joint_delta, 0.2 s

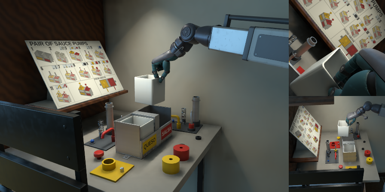R joints 25 100 106 10 -54 -28, 712 -276 249, 15 -20 -97, 99 -4 16, 0, tips 16 44 121, 23 57 122, 6 53 123, -8 29 64, -17 31 57. Torso joints 705. Base. Camera 385 603 388, 40 -89 -22, -91 -41 -3

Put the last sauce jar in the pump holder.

R482509463481492527501t508546461i497476488m496469477r500500498l501499501 B500500500
